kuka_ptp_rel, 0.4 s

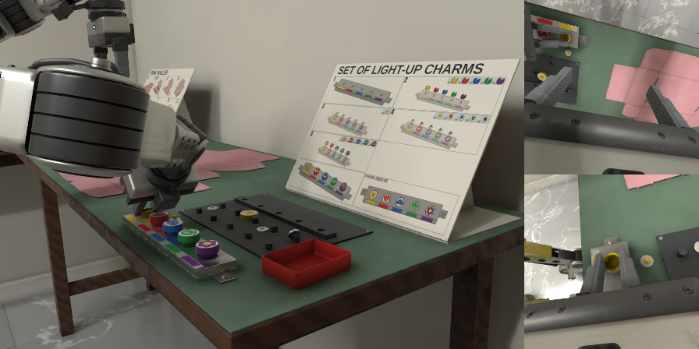R joints 79 57 -96 111 -60 41 -57, 398 -77 816, -1 77 -63, 100 0 -1, 22. L joints 118 24 -91 94 -63 98 -108, 403 62 1020, 0 0 -100, 0 100 0, 110. Torso joints 292. Base. Camera 123 -877 1051, 53 82 -22, 84 -55 -3

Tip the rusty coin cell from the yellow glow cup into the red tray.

R: PTP_REL {A1 -0.02, A2 0.17, A3 0.35, A4 0.01, A5 0.45, A6 0.25, A7 -0.27}
R: GRIP(34.9)
L: PTP_REL {A1 -0.03, A2 0.03, A3 -0.02, A4 0.12, A5 -0.03, A6 -0.07, A7 0.06}
